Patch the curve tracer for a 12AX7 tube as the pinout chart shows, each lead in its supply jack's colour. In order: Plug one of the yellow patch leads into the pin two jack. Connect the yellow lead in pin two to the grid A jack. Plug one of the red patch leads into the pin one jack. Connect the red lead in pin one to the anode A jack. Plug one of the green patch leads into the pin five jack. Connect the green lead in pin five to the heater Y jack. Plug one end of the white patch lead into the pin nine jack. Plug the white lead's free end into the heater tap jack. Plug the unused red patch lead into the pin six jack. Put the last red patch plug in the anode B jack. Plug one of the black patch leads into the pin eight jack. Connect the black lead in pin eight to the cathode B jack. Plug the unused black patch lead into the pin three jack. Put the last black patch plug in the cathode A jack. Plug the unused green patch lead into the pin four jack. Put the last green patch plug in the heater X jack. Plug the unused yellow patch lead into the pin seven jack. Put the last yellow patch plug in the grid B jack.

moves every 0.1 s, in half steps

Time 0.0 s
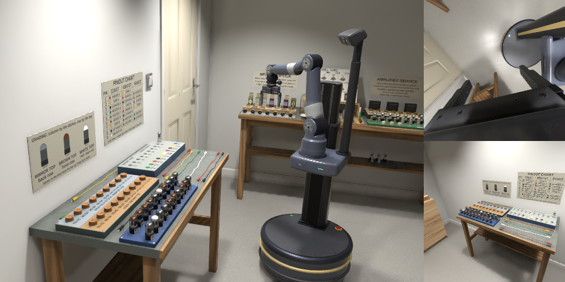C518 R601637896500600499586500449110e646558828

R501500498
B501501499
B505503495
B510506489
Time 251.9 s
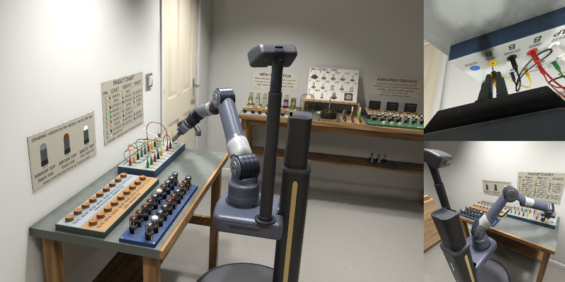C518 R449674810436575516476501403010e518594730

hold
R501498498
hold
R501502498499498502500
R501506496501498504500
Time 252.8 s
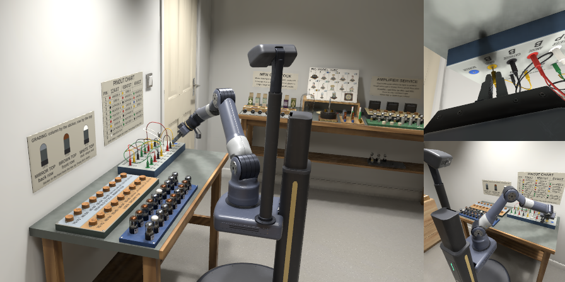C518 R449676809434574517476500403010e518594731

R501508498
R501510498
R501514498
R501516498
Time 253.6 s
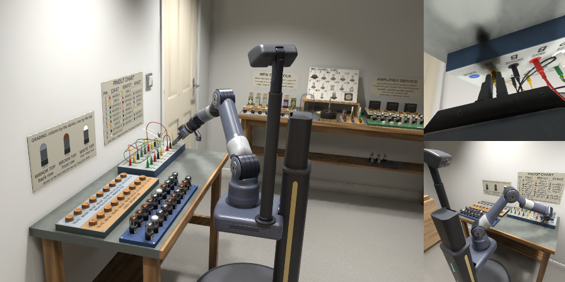C518 R449679809433572517476501403010e518596732

R501524498
R501530498
R501534498
R499502502500500500500
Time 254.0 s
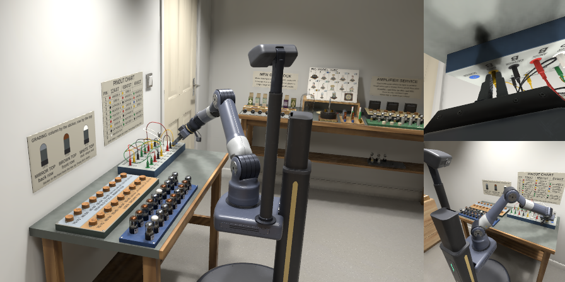C518 R449679809432571518476501403010e518596732

R500502500497500495500
hold
hold
hold
hold
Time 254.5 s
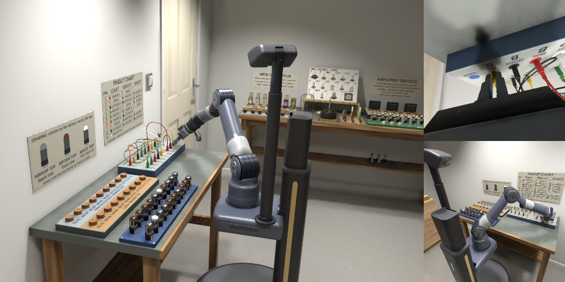C518 R449679809433573517476500403010e518596732

R501502498499500497500
hold
hold
R501502498501500498510
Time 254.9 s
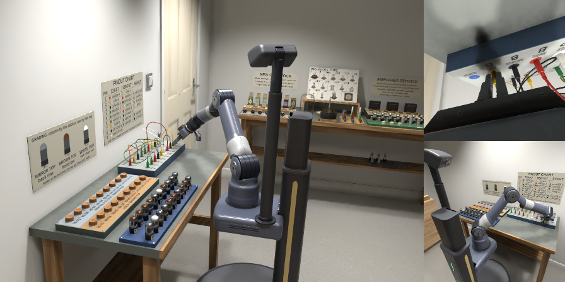C518 R449679809434573517476500403012e518596732

R501502498501500498509
hold
hold
R503496497
R514482494
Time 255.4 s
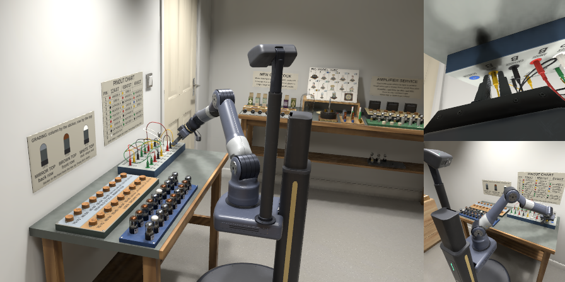C518 R449680809434574517476500403019e518596732

R530466493
R543448490
R550436486499500502518
R555420484500500506500
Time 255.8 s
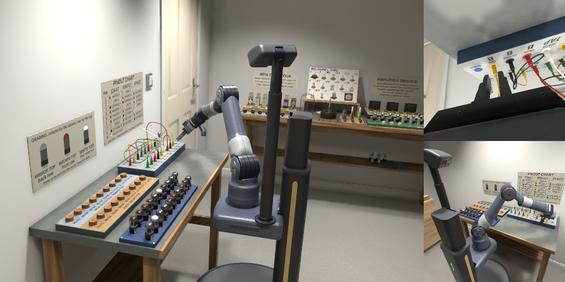C518 R458669807434573517476500403023e523589726

R555412486503500511535
R548412488504500514500
R541422490502500513529
R532438491503500511500
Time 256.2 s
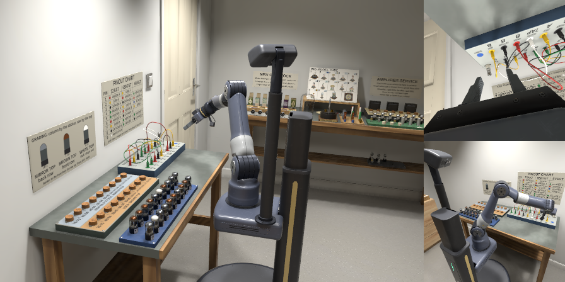C518 R468651804427566518475500403059e531582718

R523452493503498509500
R512472495
R503492499499500502500
hold
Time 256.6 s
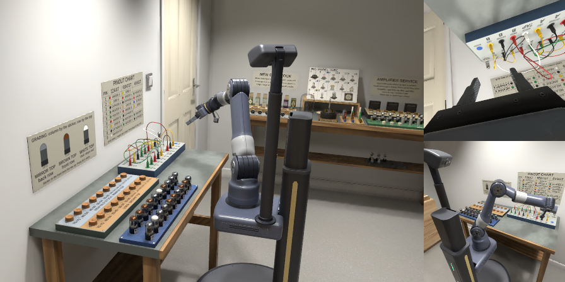C518 R472644804424563519476500403070e534580715

R501500498
hold
hold
hold
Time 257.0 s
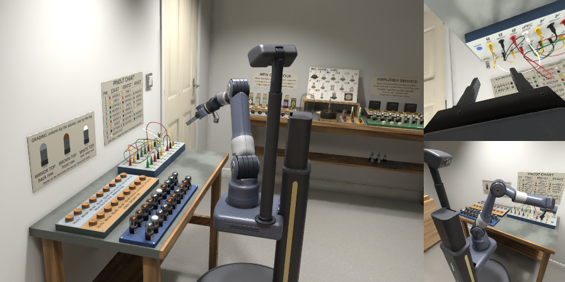C518 R472644803424563519476500403070e534580715

hold
hold
hold
hold
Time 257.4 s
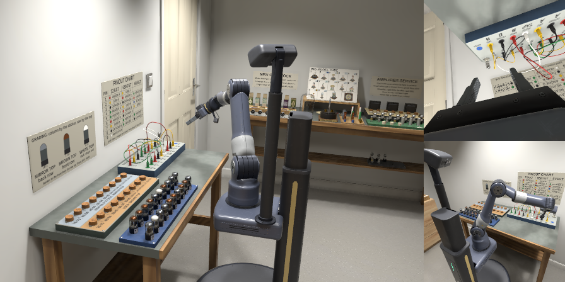C518 R472644803424563519476500403070e534580715

done
